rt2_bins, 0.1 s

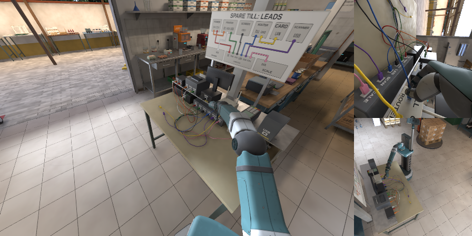R 819 355 189, 72 -24 -66, 32 95 1, 0, tips 17 37 124, 17 54 124, 6 40 69. Base. Head 32 42. Camera 9 219 765, 63 40 -67, 54 -84 0

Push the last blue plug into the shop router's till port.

0 130 126 128 128 129 127 255 128 128 128 128 128 128 128 127 129 128 128 128 128 128
